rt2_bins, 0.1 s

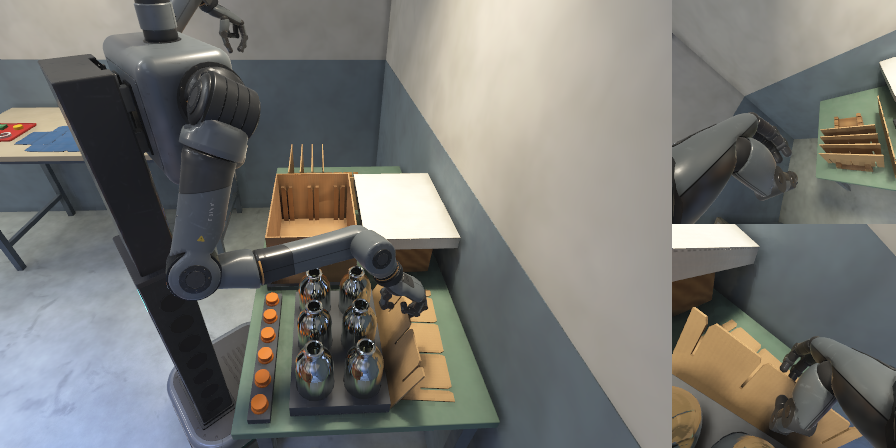R 309 -470 139, -9 6 -99, 79 -60 -11, 36, tips 17 24 108, 27 79 119, 6 73 124, -13 40 67. L 408 449 567, 0 0 -100, -100 0 0, 22, tips 17 -28 123, 25 -66 124, 6 -66 125, -13 -40 67. Base. Camera -174 -799 832, 51 61 -61, 77 -64 1

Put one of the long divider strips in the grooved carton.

0 128 128 127 128 128 128 156 128 128 128 128 128 128 128 128 128 128 128 128 128 128 128 128 128 128 195 128 128 128 128 128 128 128 128 128 128 128 128 128 128 128
